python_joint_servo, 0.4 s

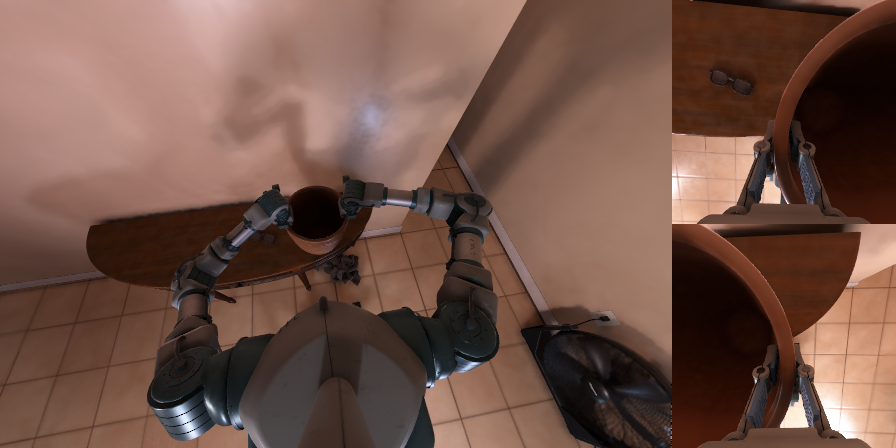R joints 75 39 -88 109 -117 80 -109, 495 -127 962, 25 5 -97, 2 -100 -4, 13. L joints 50 27 -55 107 45 -104 61, 494 102 967, 24 0 -97, 3 -100 1, 13. Torso joints 447. Base. Head -10 62. Camera 60 -14 1731, 46 -8 -89, -17 -99 0
right.servo_j([1.312, 0.675, -1.529, 1.899, -2.036, 1.393, -1.904])
right.gripper.move(0.013)
left.servo_j([0.874, 0.464, -0.963, 1.874, 0.782, -1.813, 1.068])
left.gripper.move(0.013)
torso.move(0.447)
base.move(0.000, 0.000, 0.000)
head.move(-0.173, 1.083)

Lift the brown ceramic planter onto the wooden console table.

right.servo_j([1.323, 0.551, -1.523, 1.614, -2.017, 1.331, -2.053])
right.gripper.move(0.000)
left.servo_j([0.946, 0.412, -0.962, 1.611, 0.772, -1.691, 0.915])
left.gripper.move(0.000)
base.move(0.000, 0.001, 0.000)
